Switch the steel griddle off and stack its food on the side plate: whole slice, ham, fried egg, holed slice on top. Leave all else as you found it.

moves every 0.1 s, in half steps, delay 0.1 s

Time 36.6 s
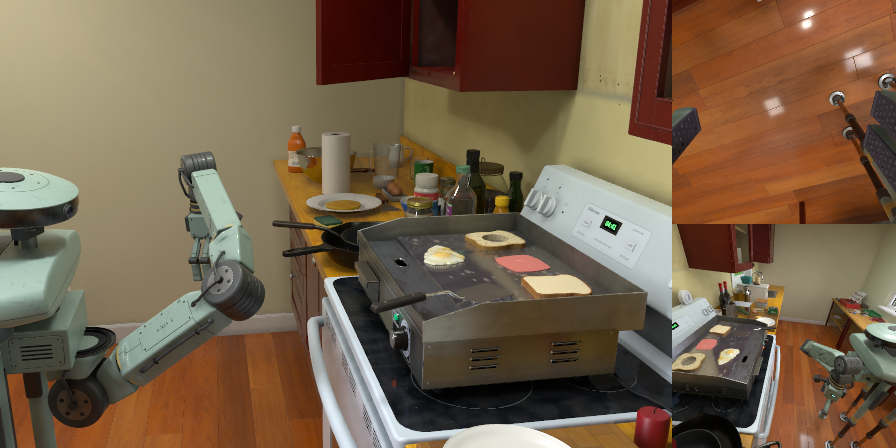C516 R429639640509599506480507402120e453623563

hold
R500496500
R500488500e500488500
R500476500e500474500
R500462500e500462500
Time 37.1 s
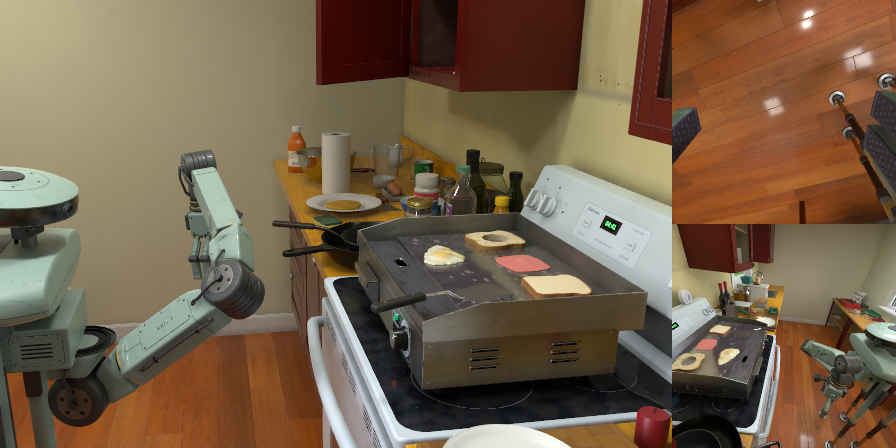C516 R429637640509599506480507402120e452621563

R500454500e497456501
R500450500e497454501
R500450500e497452501
R500454500e500456500
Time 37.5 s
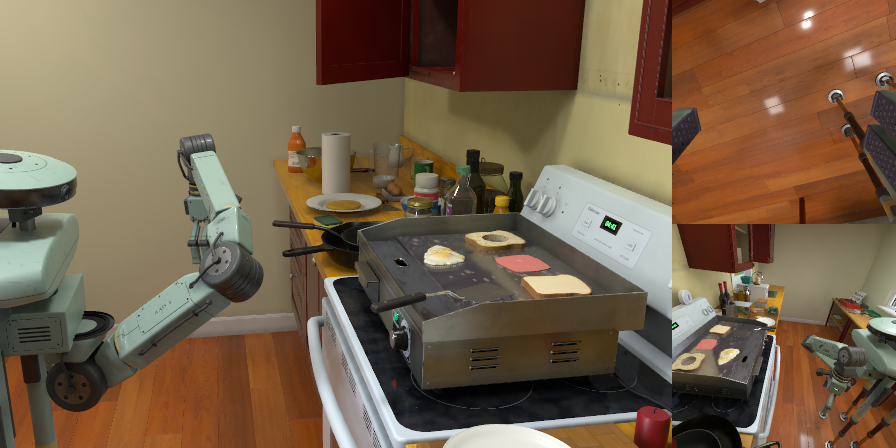C516 R429627640509599506480507402120e452611564

R500458500e500458500
R500458500e500458500
R500458500e500458500
R500460500e500460500
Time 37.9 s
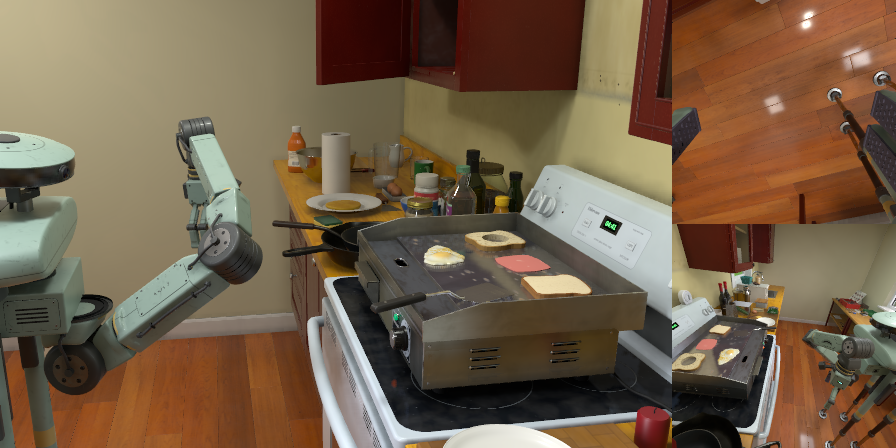C516 R429618640509599506480507402120e452602564

R500460500e500460500
R500462500e500460500
R500460500e500458500
R500460500e500460500
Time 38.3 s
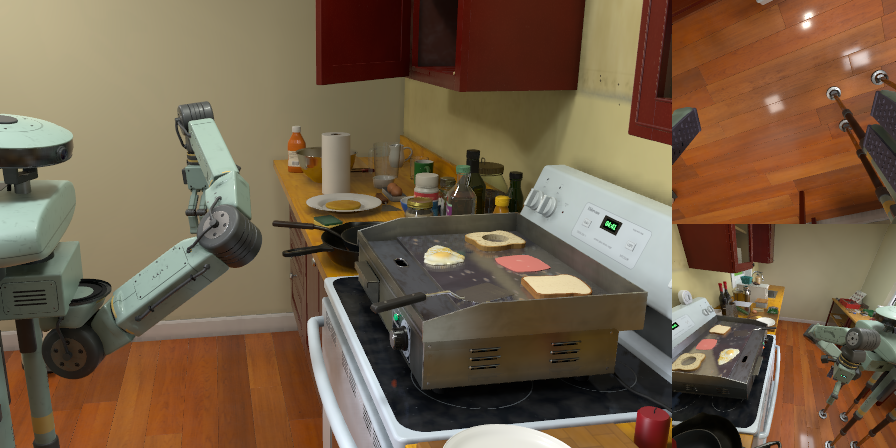C516 R429609640509599505480507402120e452594564

R500462500e502460501
R500456500e500456500
R500456500e500454500
R500458500e501458498
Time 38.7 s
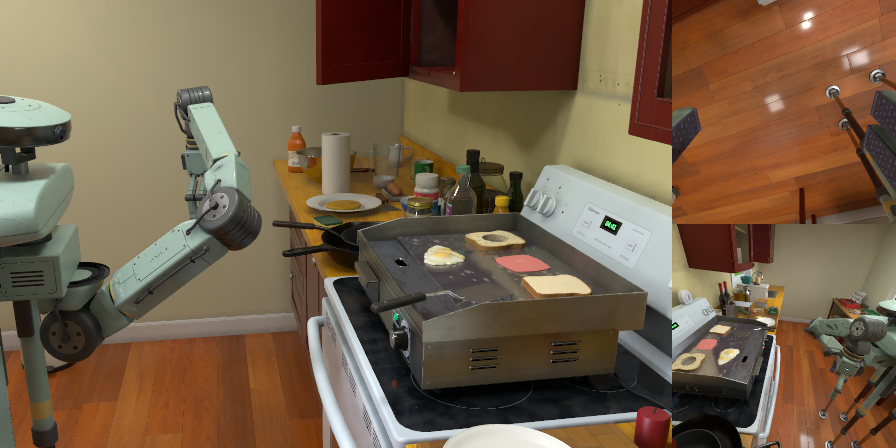C516 R429601640509599506480507402120e452585564

R500468500e505462498
R500480500e505474498
hold
hold
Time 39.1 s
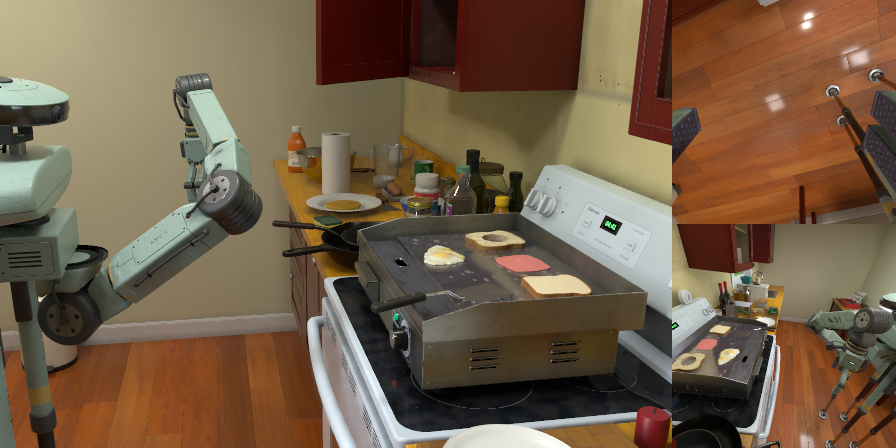C516 R429596640509599506480507402120e453580563

hold
hold
hold
B501501500
B506507500
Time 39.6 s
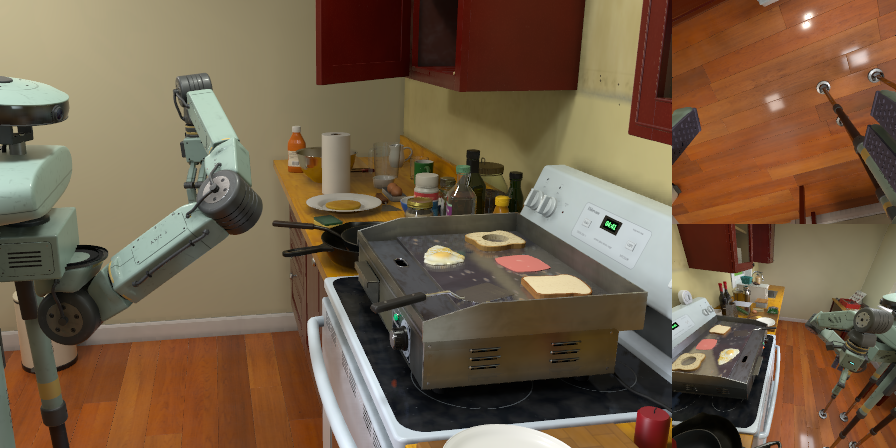C516 R429596640509599506480507402120e453580563

B515516500
B524526500
B530533500
B531535500
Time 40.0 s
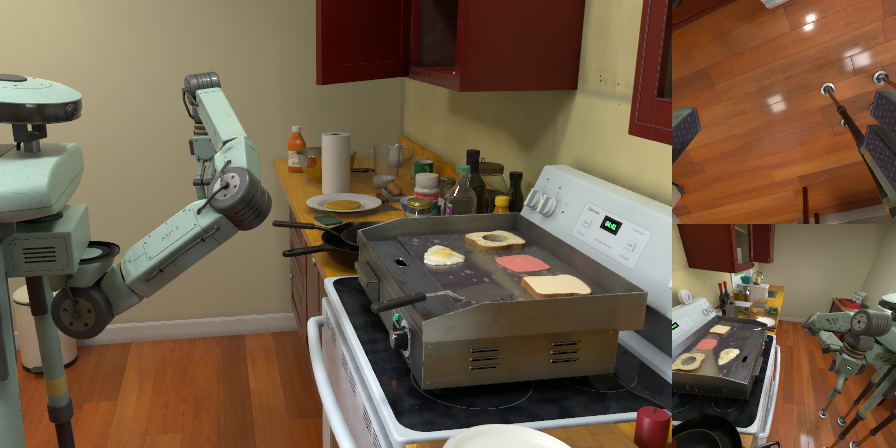C516 R436596651509599506480507402120e459580574

B529533500
B523527500
B515517500
hold
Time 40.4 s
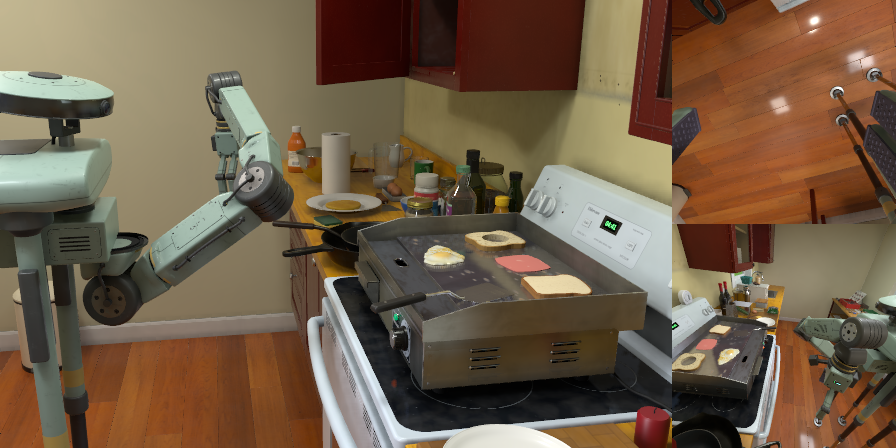C516 R444597664508600505480507402120e467580587

hold
hold
hold
hold
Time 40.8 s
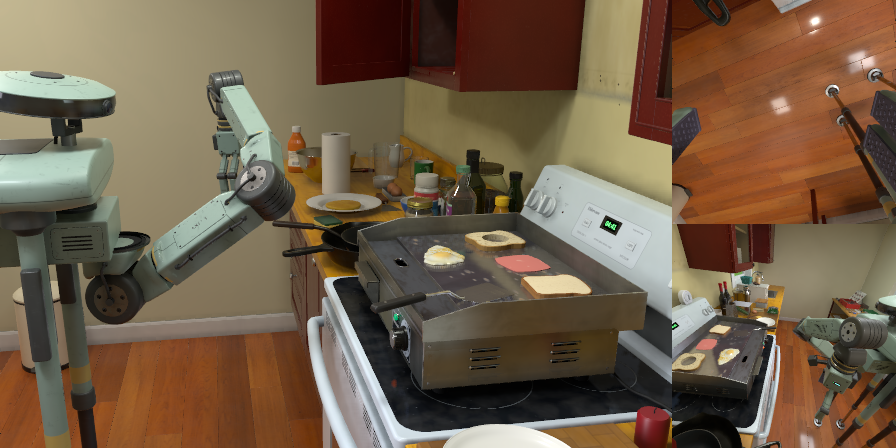C516 R443596664509599506480507402120e467580587

hold
R505504489501500498460
R514508478500500496460
R525514459502500492460
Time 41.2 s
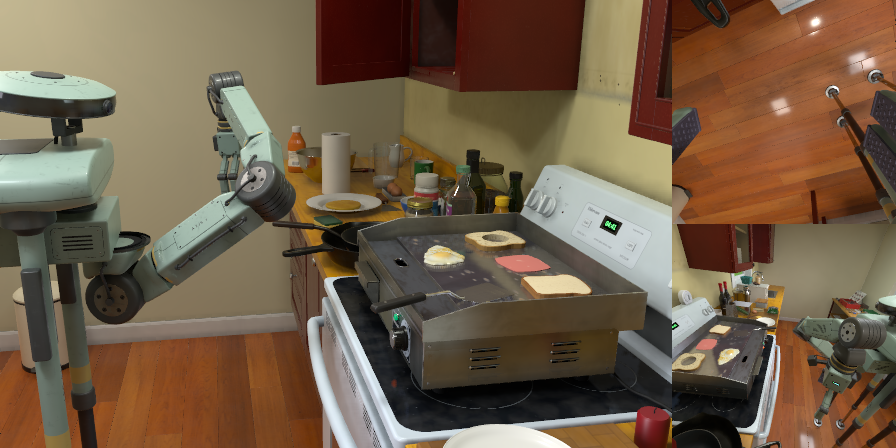C516 R445597662510599506480508402117e467580585

R535520443503500488460
R544526428503500484460
R552530416502498481460e501526402
R554532410502498481467e484518381
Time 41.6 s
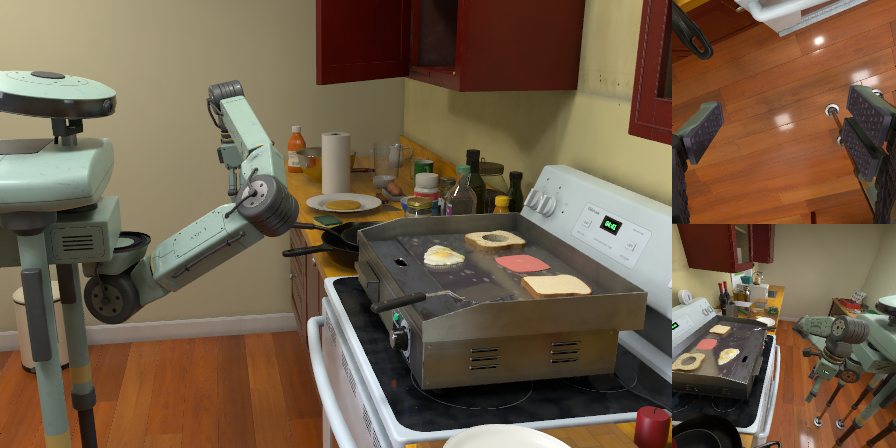C516 R453602648521597508482512402083e469586568

R555532409503500479500e465510370
R555530409504500478500e454512369
R555532409504500478500e445518371
R556532407504500478500e446536378
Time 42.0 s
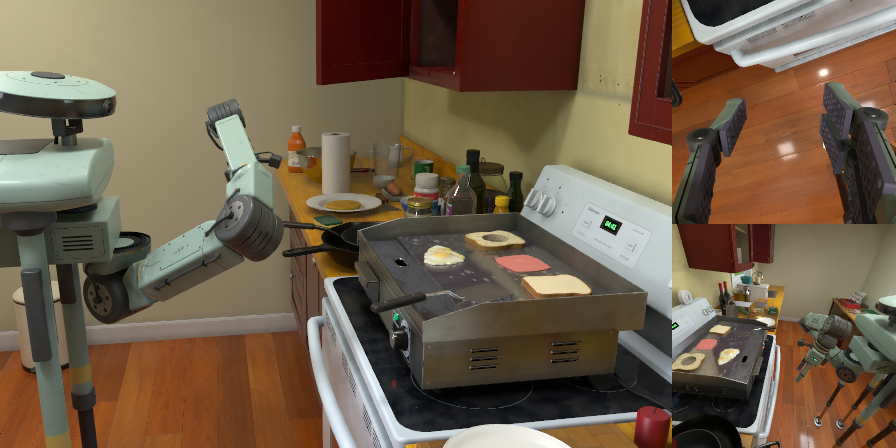C516 R464609629535593511485517403060e460589541

R556532407502500477500e434538384
R554532410503498475500e420540386
R556532407504500473500e412548389
R556532407505500474500e425576404
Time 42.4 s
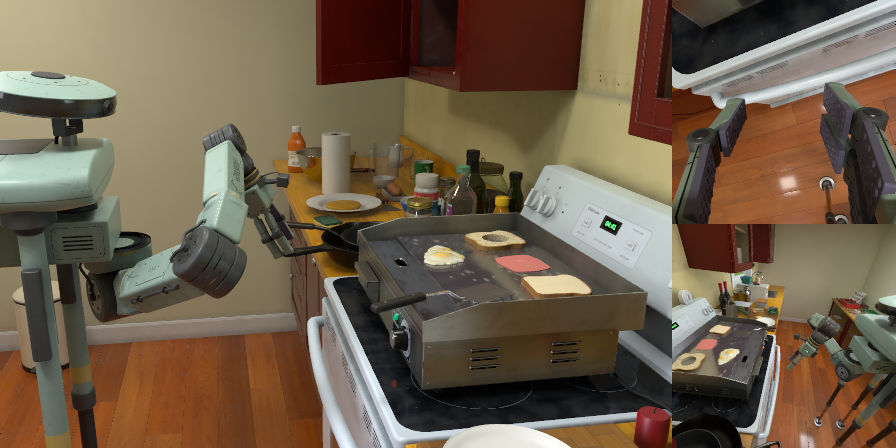C516 R476616610551585514489522403060e445598518

R557532409505500474500
R557534409504498471500
R555530409504500471500
R556530407505500469500
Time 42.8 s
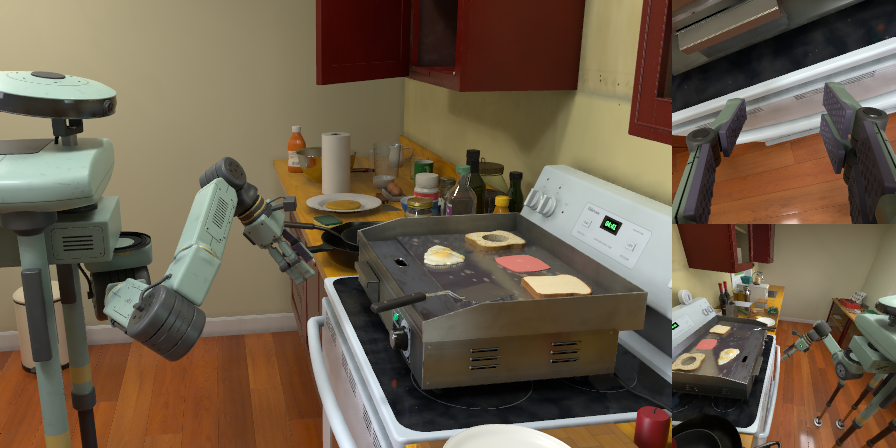C516 R487622591567573517495527404060e431621502

R555530409505500469500
R555532409504500467500
R555532409504500467500
R557532409506500468500
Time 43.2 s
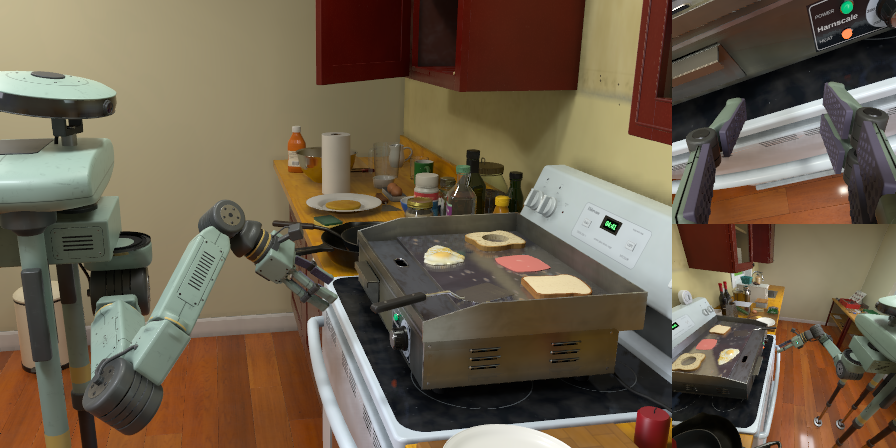C516 R498628572581555520502531405060e413650498

R557532409506500468500
R554532410507500466500
R553530414507500466500
R546526424505500469500
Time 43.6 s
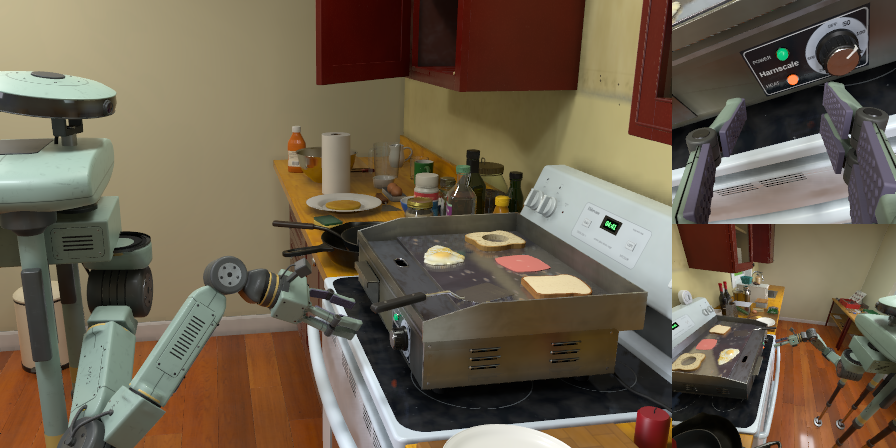C516 R509634553591534522510534406060e399678507

R539522439505500476500
R526516457503500484500
R518512471503500488500
R509506484
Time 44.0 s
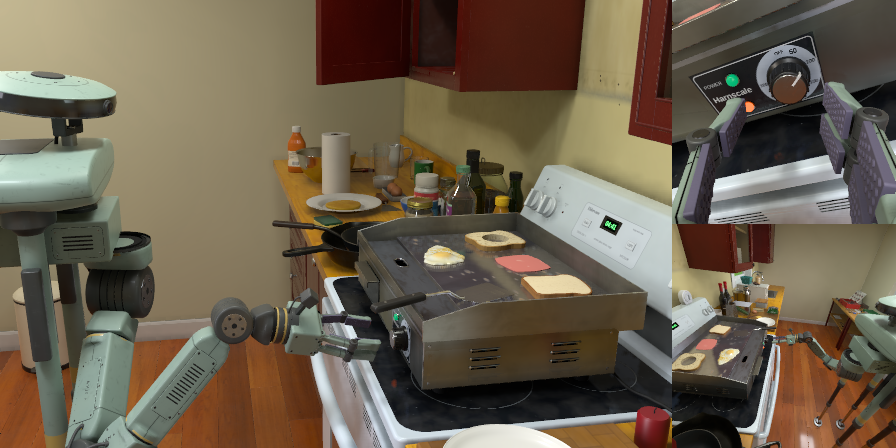C516 R515638543595520523515534407060e394689515

hold
hold
hold
R511500505500500500496
R523502508
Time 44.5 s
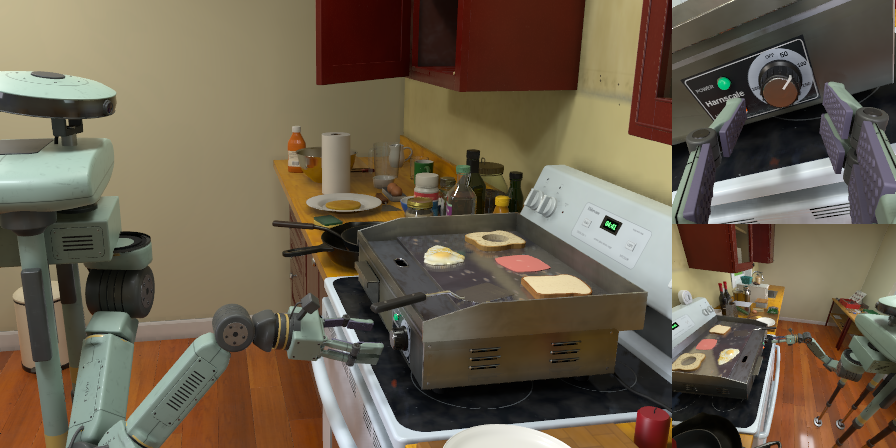C516 R516638543595519523516534407060e395690515

R536504512
R544504514
R541504512
R531502510e523488493
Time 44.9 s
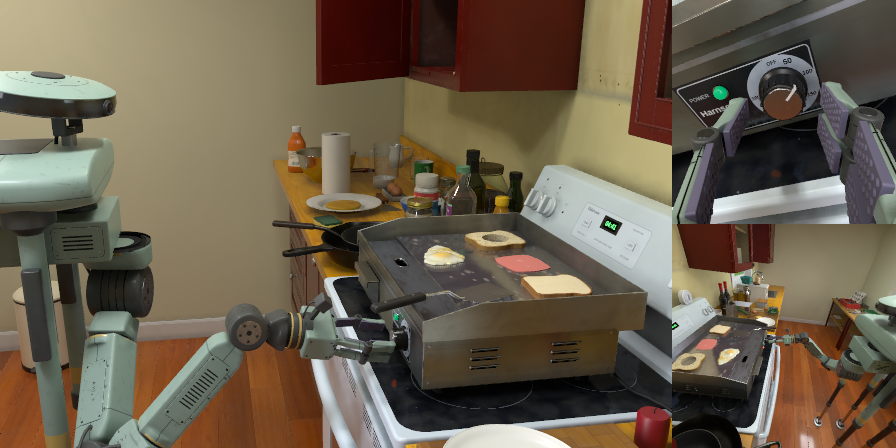C516 R523639545595520524516534407056e401688515

R517500506500500500500
R505500503
hold
R498500499500500500477
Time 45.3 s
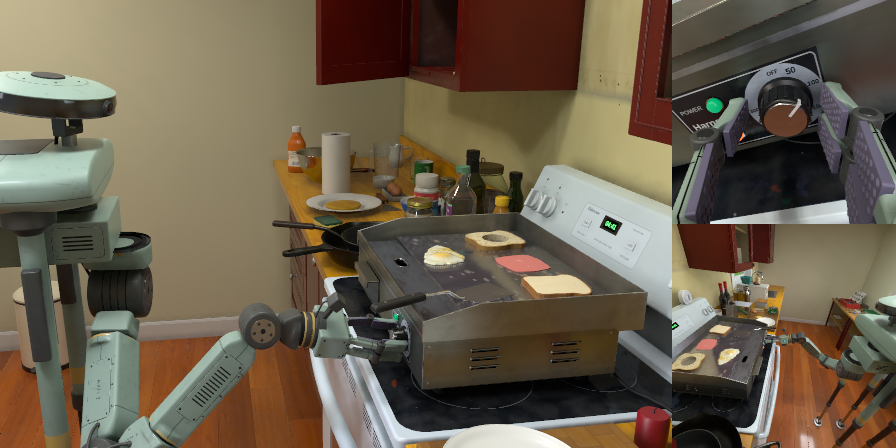C516 R527639546595520524516534407056e403687514

R500500500
hold
hold
hold
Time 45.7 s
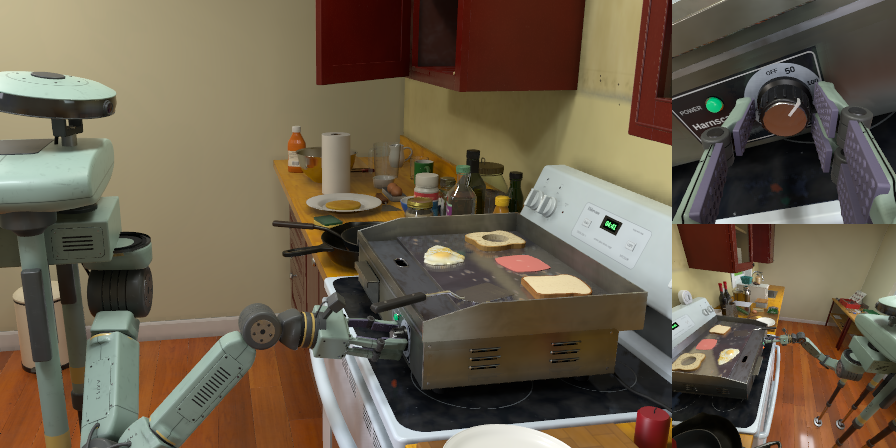C516 R527639546595520524516534407038e403687514

hold
hold
R499500502500500500494
R499500502498500499500
R499500502490500498500
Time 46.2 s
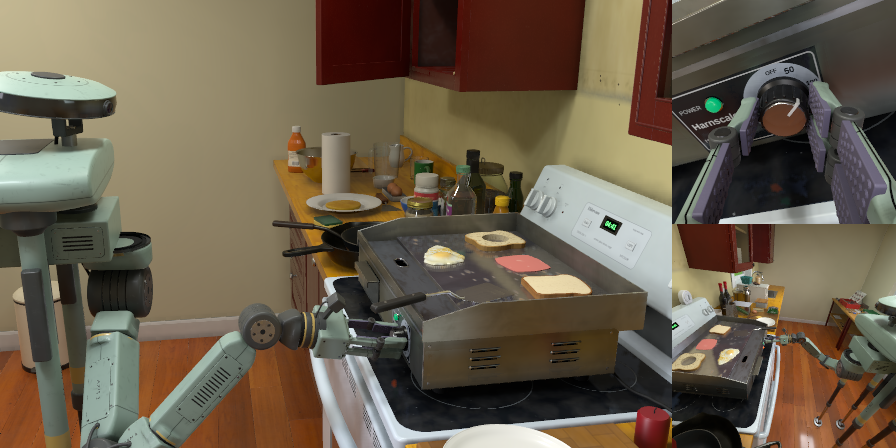C516 R527639546595520523516534407038e403687514

R499500502478500496500
R499500502468500494500
R499500502461500493500
R499500502459500492500
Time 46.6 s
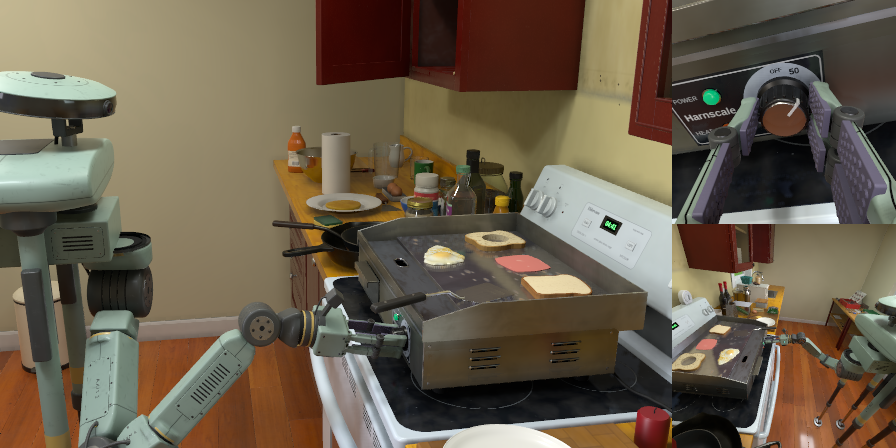C516 R527639546596520519517515402038e402685512

R499500502459500494500
R499500502459500494500
R499500502459500492500
R500500500459500492500e490478484
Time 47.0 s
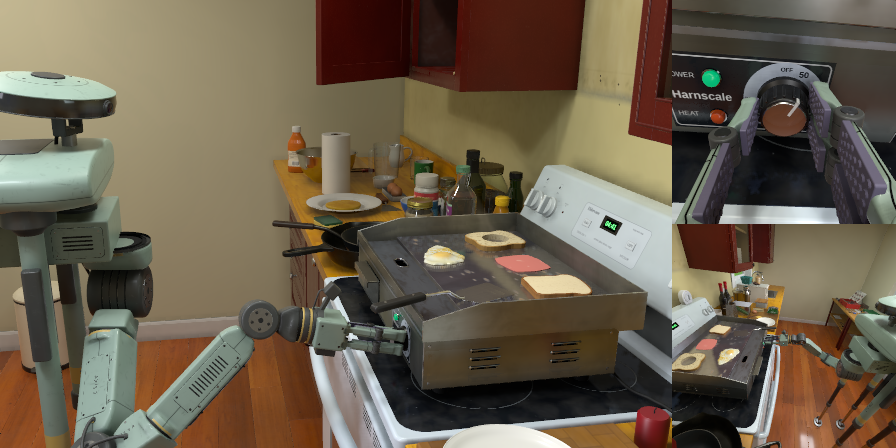C516 R526639546597521513517485402038e401682509

R500500500459500492500
R500500500459500492500
R500500500459500492500
R500500500465500495500
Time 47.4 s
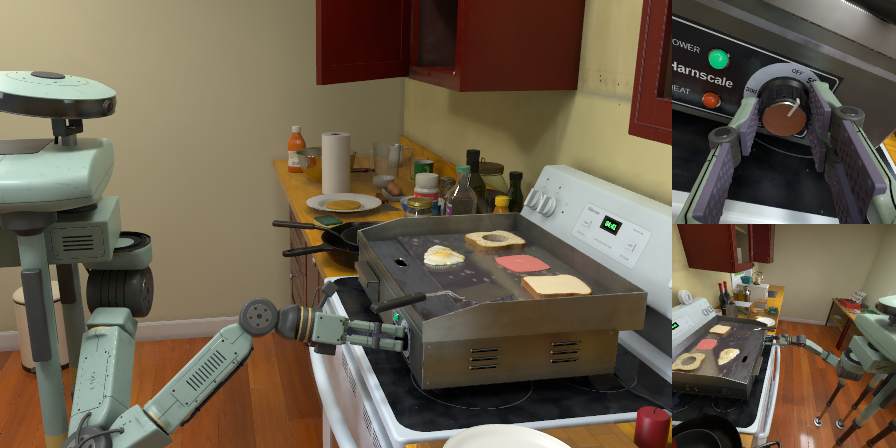C516 R526639547598519508515457411038e400678507

R500500500471500496500
R500500500484500497500
R500500500492498498512
hold
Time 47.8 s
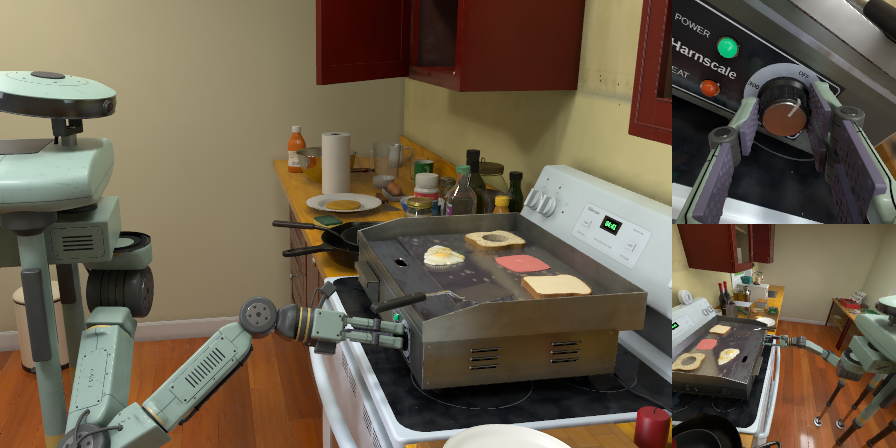C516 R526639547598517506514446417039e399676506

hold
hold
hold
hold
R487496499
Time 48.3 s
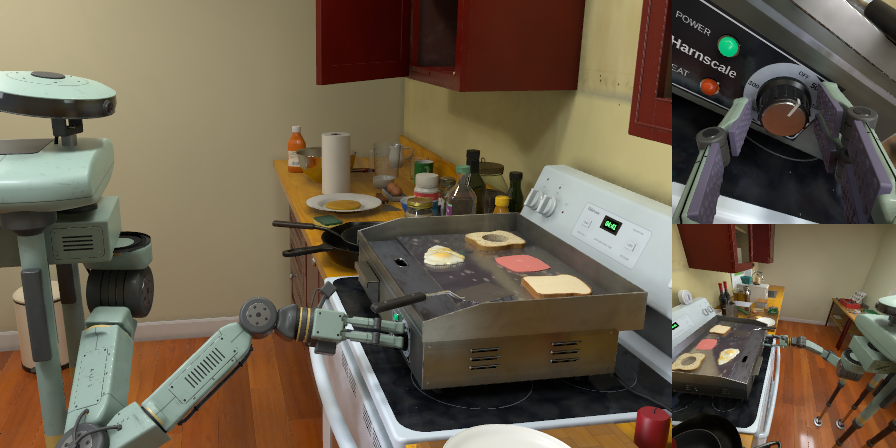C516 R526639547598518506515445418050e399676506

R473494496500500500492
R455486493501500503500
R446480488503498508500e456468482
R445468477508496517500e451434467
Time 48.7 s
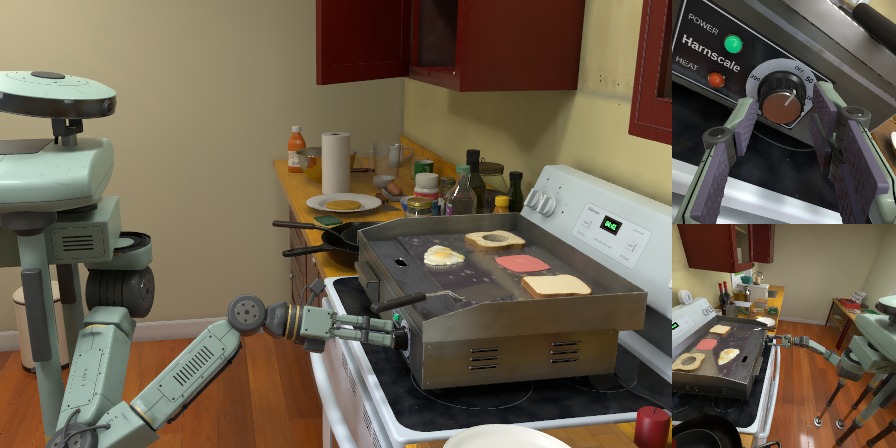C516 R518637545598520506516446417042e392674504

R449456468511494525500
R451448462514492533500
R450446460515490535500
R453446463515490533500
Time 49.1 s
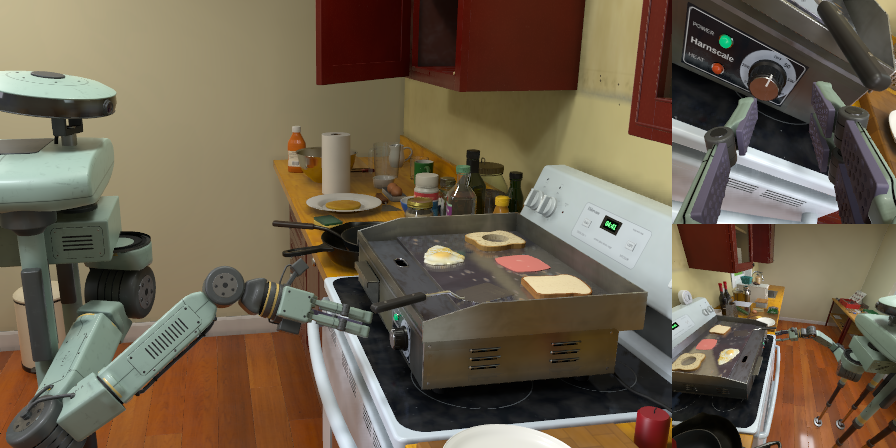C516 R508627538592538513530458414042e384654497

R459446464515490533500
R477448468515490533500
R498452471515490533500
R522458477514490533500
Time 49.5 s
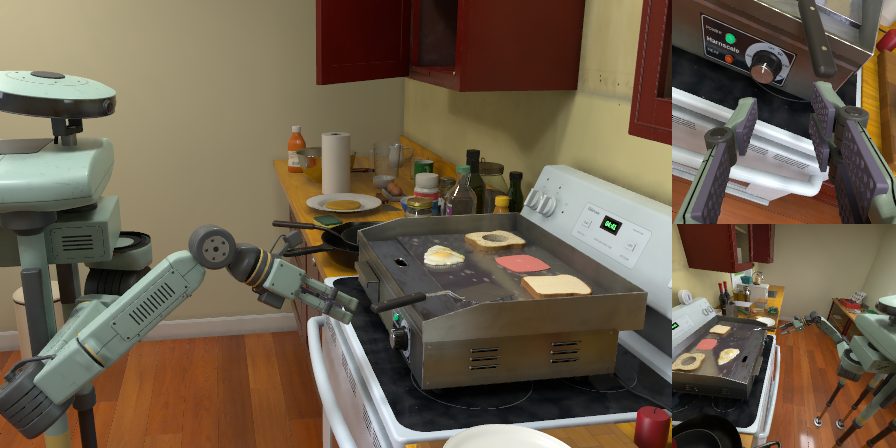C516 R502616531579556524543476413042e386637494

R538460480514492533500
R547462484513492530500
R546470486511494525500
R538478489510496518500
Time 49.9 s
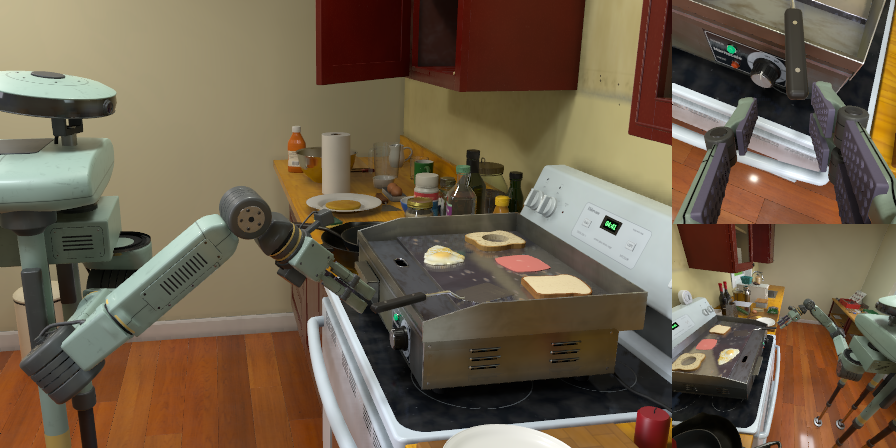C516 R511609528564568535552495415042e401623494

R525486494506498511500
R512492497
hold
hold
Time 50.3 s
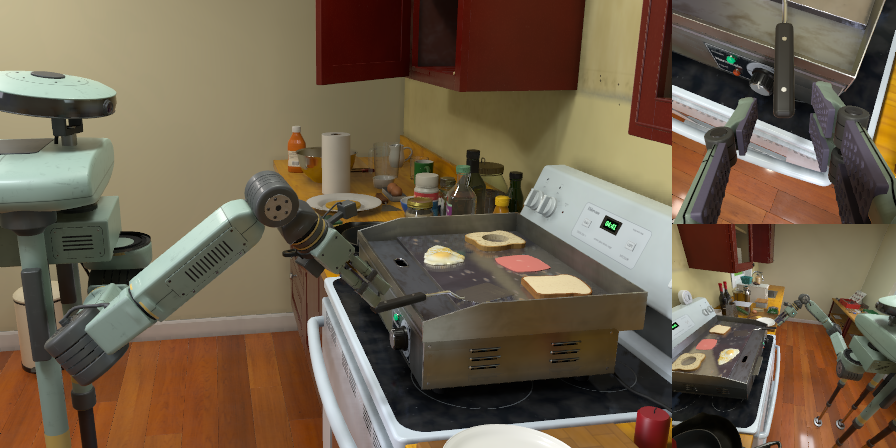C516 R514607527560571537553500415042e406619495

hold
hold
R505510503500500500494
R512520508
R522532514
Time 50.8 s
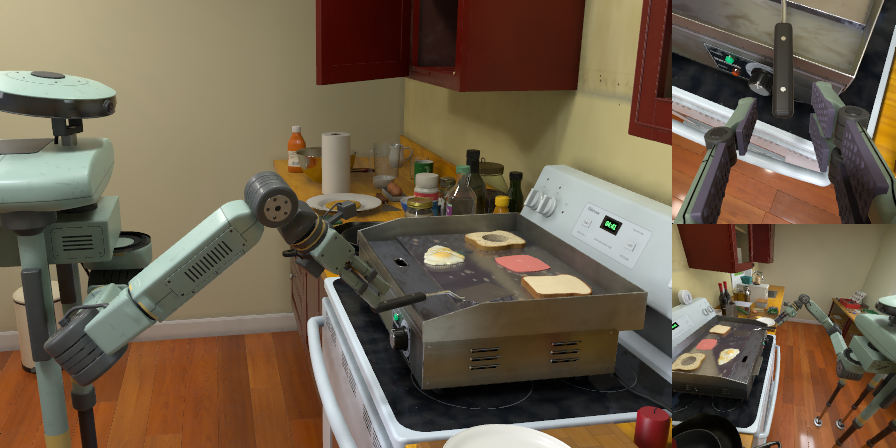C516 R515608527560571537553500415040e407620495

R528542520500502500500
R531546523
R531546523500502500500
R525536518
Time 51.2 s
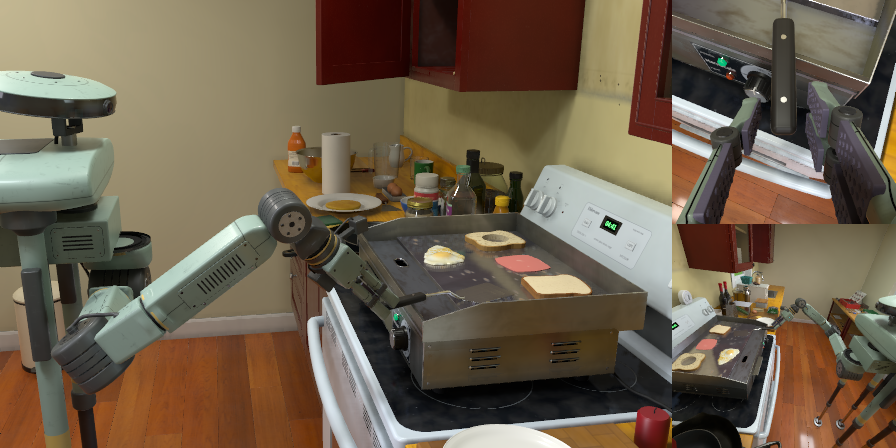C516 R521616531560571537552500415036e410624495

R517526512
R510512507
R504504502
hold
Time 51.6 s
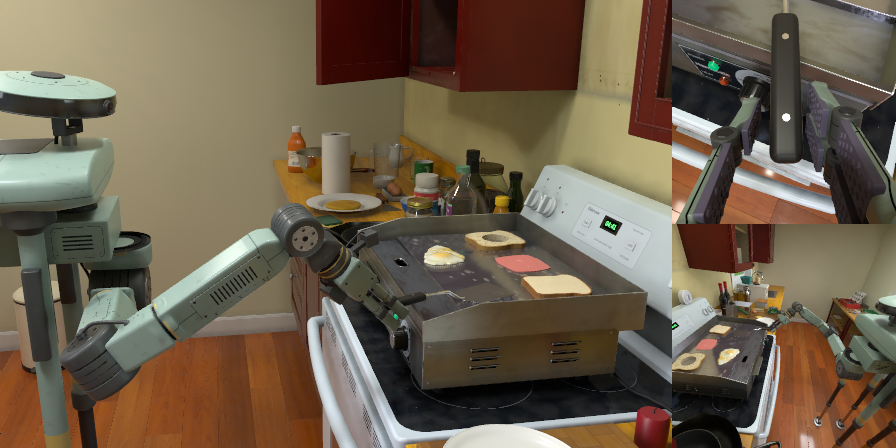C516 R524621534561571537552500415036e411625496

R498500499500500500464
hold
R500500500
hold
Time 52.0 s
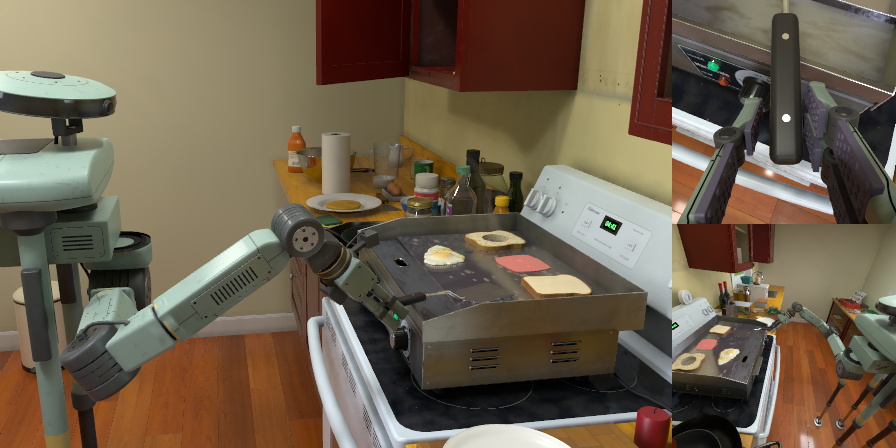C516 R524621534561571537552500415026e411625496

hold
hold
hold
hold
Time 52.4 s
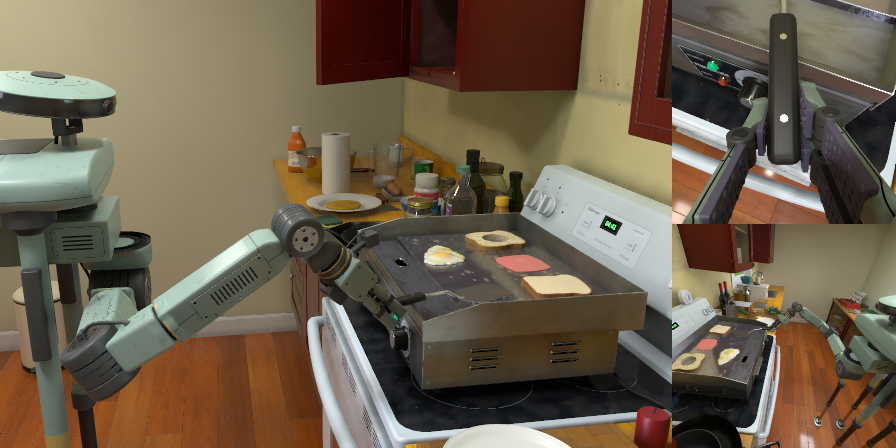C516 R524621534561571537552500415019e411625496

R500498500
R497490505499504502500
R496478514498508504500
R492466527497516505500
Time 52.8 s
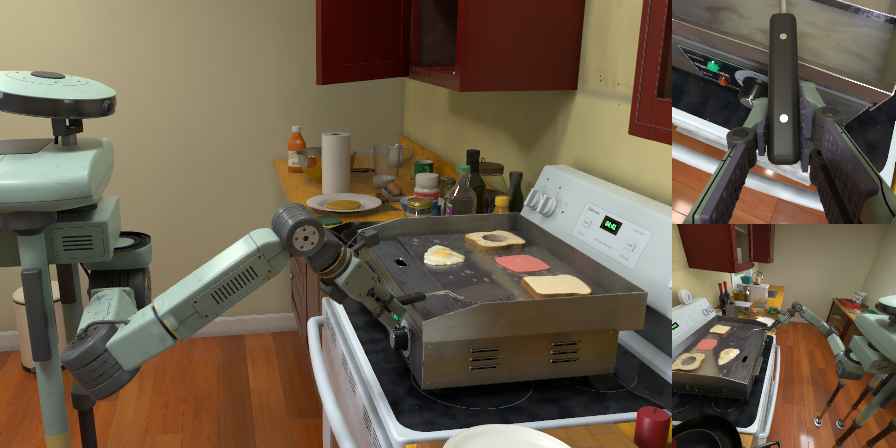C516 R523620534560572535550500414019e412623496

R489460539497522507500
R491462549498526510500
R493468554497528512500
R496472556497528512500
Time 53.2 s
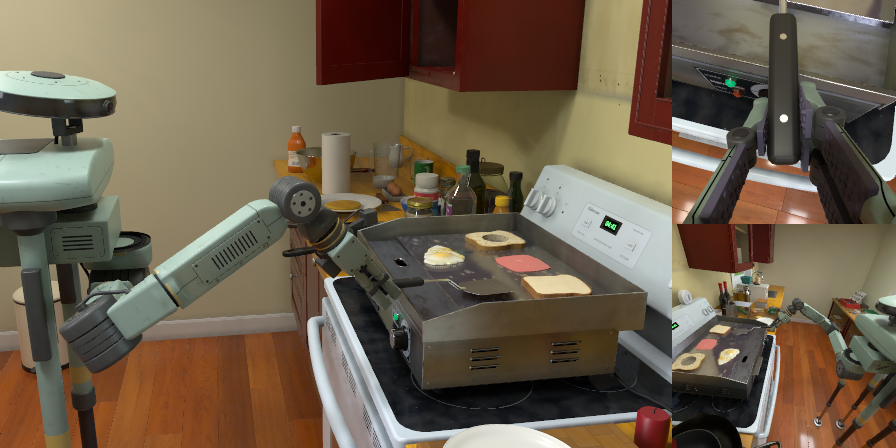C516 R522612542560576523536501407019e413609499

R500474553496526509500
R501480540497520505500
R502484529498514504500
R502492514
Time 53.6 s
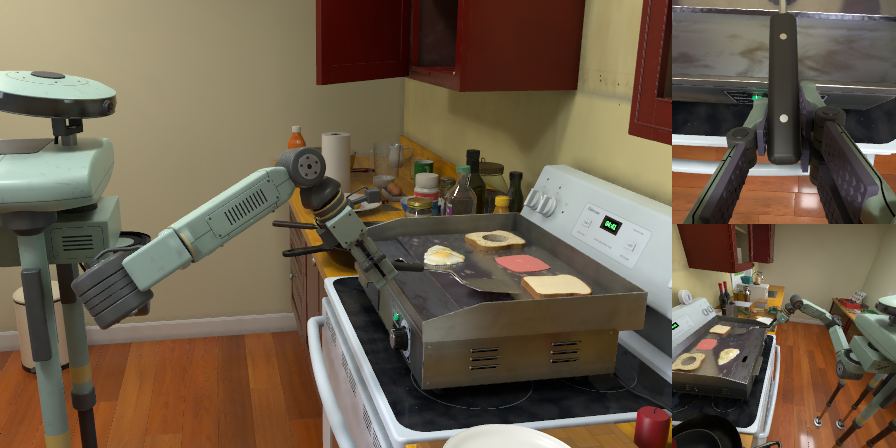C516 R522608552558581511519500402019e417597504

hold
hold
hold
R506508501500502500500
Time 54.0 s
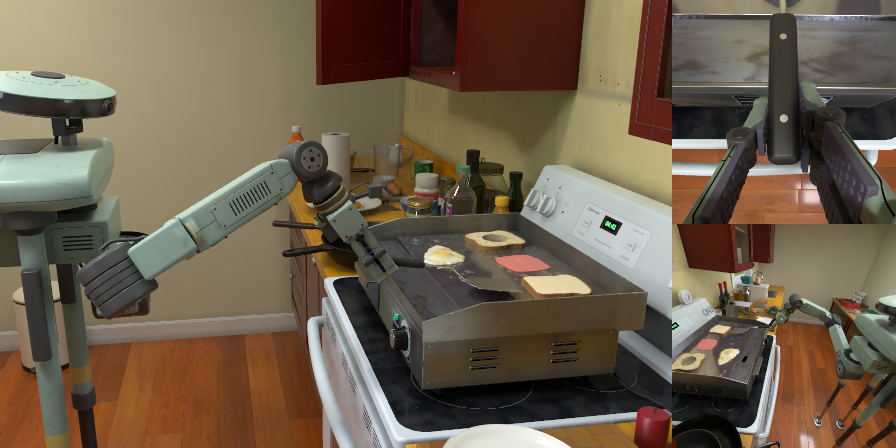C516 R522607553557581510517500402019e417596504

R516518503
R529520504
R539512507
R547506508
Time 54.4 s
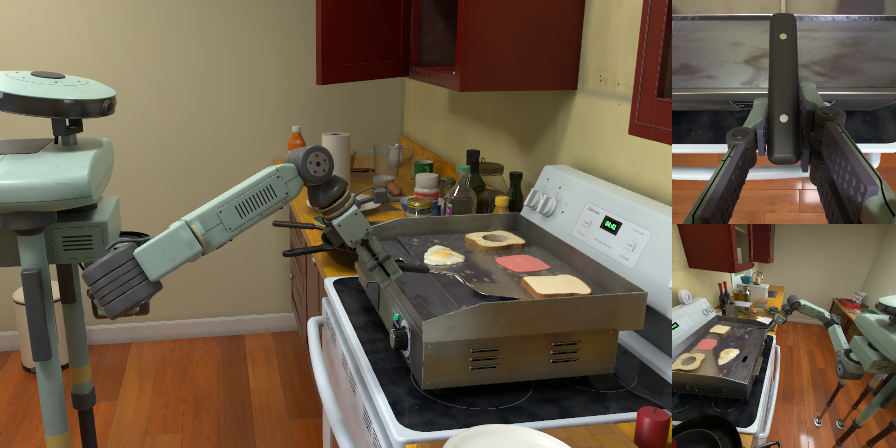C516 R526610554557582510517500401019e421597505

R552502511
R555502510
R553500509500502500500
R553502509499502502500
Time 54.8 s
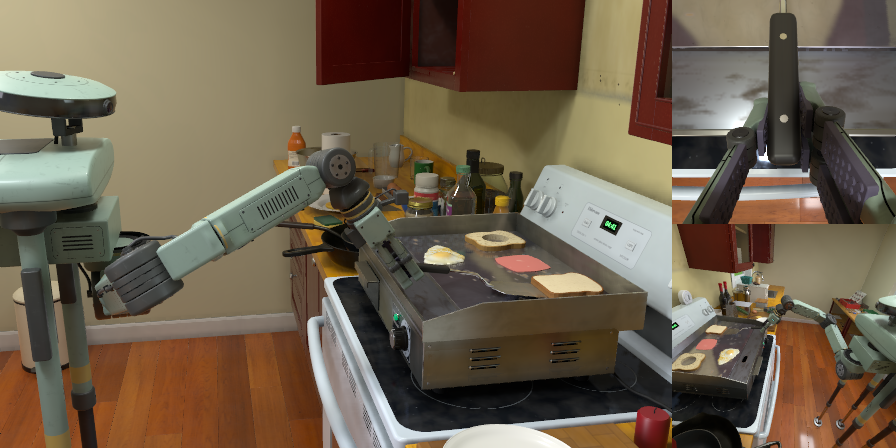C516 R537611556557581510517500401019e430596509

R552500511
R555500510
R552500511
R553500509
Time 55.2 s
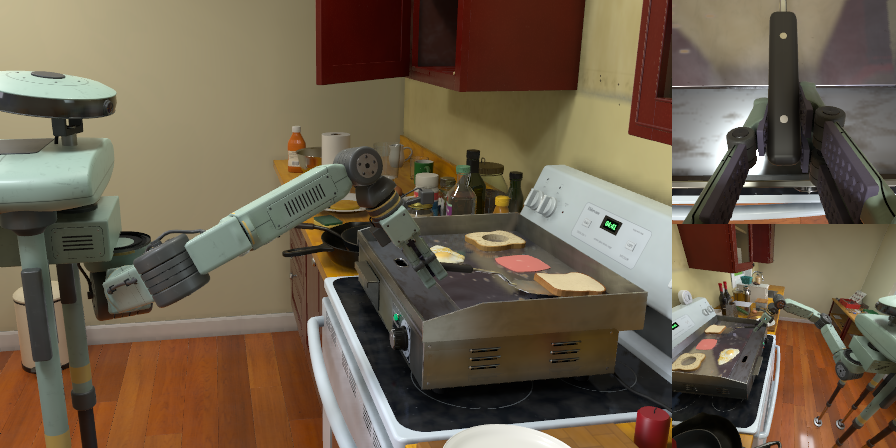C516 R548611558556582509516500401019e440595516

R552500511
R545500507
R534498507
R514494502500500496500
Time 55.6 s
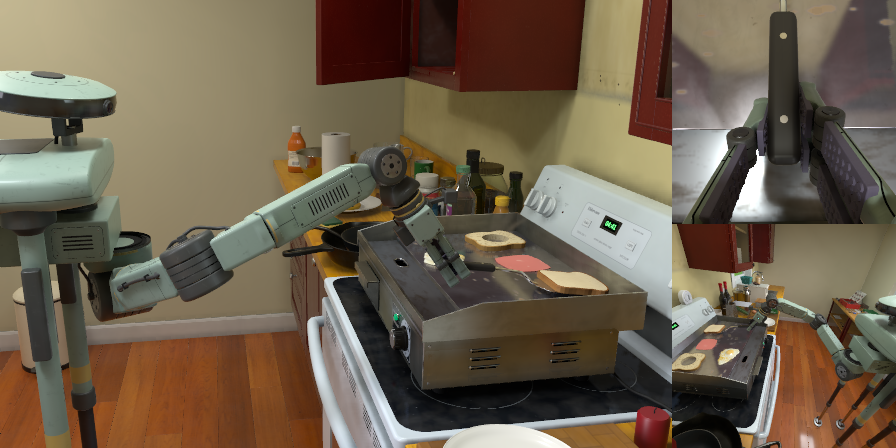C516 R558611559556582509516500401019e447595521

R498488499502500492500
R482484496501500487500
R472482494502500486500
R473486496504500486500
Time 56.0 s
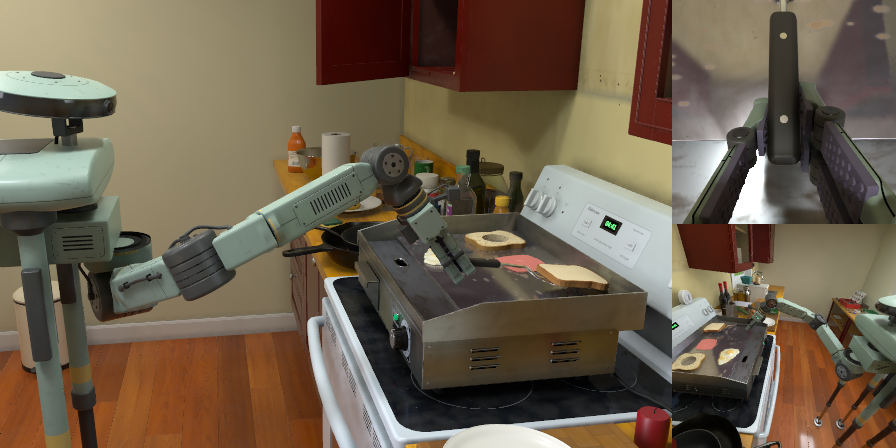C516 R557609559561579509516499401019e442595518

R479490497502500490500
R490494498
hold
R500498500501500498500
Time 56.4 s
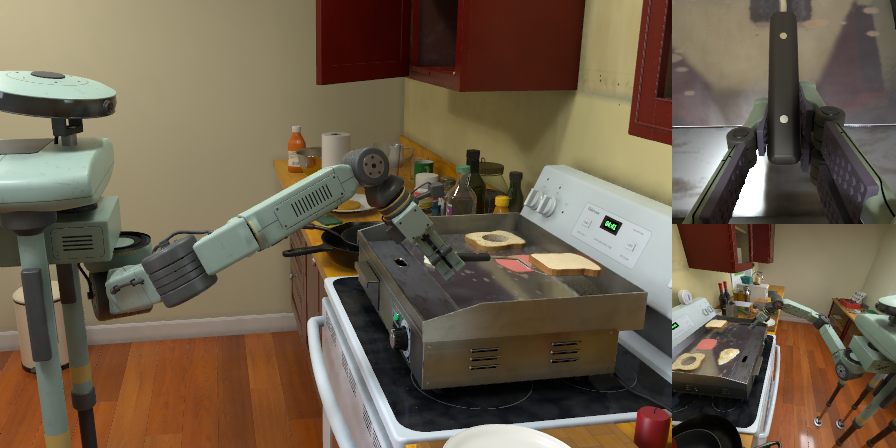C516 R553607558565576510516499401019e439596515

hold
R498498499
R493494497501502498500
R485490493501504498500
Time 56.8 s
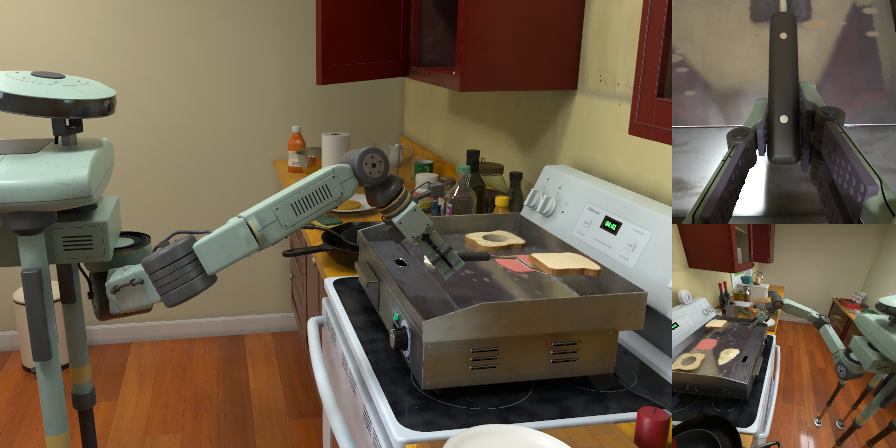C516 R553607558565576510516500401019e439596515

R474484486501506498500e488506488
R464478477500510500500e487512485
R455476468500514500500e475504482
R449476461500516500500
